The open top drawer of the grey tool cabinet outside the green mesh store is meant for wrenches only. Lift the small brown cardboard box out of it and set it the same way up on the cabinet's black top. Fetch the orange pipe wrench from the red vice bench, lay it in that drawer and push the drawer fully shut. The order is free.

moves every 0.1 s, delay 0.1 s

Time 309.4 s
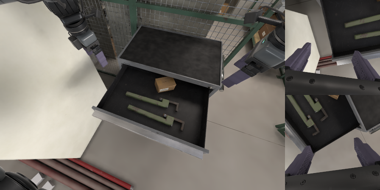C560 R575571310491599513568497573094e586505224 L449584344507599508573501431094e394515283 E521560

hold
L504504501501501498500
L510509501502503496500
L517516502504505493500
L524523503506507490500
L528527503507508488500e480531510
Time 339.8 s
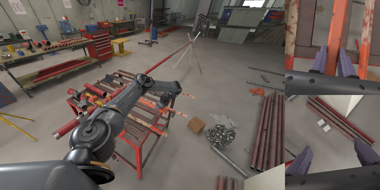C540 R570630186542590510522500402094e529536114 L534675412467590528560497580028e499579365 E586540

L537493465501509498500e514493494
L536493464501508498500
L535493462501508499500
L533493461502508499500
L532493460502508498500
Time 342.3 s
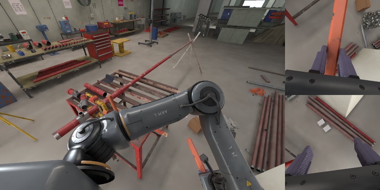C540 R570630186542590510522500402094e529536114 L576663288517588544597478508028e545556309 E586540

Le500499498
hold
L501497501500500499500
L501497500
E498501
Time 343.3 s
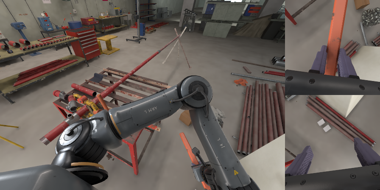C542 R575629197541590516536500407094e545535120 L567662298511589545595478521028e532555315 E578542

E357540
E353541
E359539
E376534
E402527
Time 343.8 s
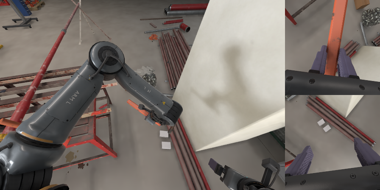C554 R576625260519590539590500456094e607531183 L502658328477589540556478580028e464551318 E535554

E437518
hold
hold
hold
hold
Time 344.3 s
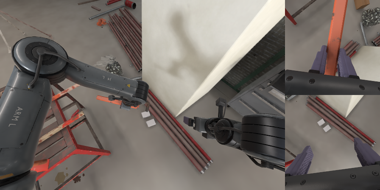C560 R561623287504590543599500490094e617529225 L468656325464589530524478594028e436549302 E514560

hold
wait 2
B501497498
B504491492
B508482485
B512473478
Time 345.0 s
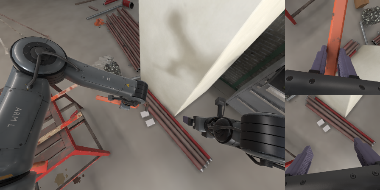C560 R561623287504590543600500490094e616529227 L467656325464588530524478595028e435549301 E514560

B515464471
B518457464
B520451459
B522446456
B523442453
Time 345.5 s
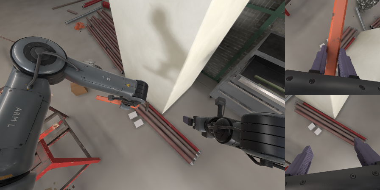C560 R561623287504590543600500490094e613529228 L467656325464588530524478595028e431549300 E514560

B524439450
B525438449
B525438449
B524440450
B523443453
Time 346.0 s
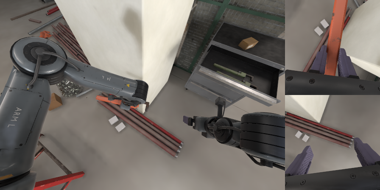C560 R561623287504590544600500490094e613530228 L467656325464589530524478595028e430549300 E514560

B521447457
B519453461
B517459466
B514467472
B511475478
